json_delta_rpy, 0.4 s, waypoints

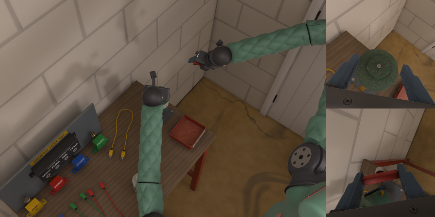R 576 -738 286, 53 -31 -79, -85 -21 -48, 55. L 705 -564 252, 10 -69 -72, -99 -13 0, 71. Camera 425 311 1584, 15 -50 -85, -95 -30 1

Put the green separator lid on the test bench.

{"right": {"position": {"x": -0.3, "y": -0.8, "z": -0.2}, "grip": 0.41}, "left": {"position": {"x": 0.7, "y": -14.0, "z": -32.3}}}
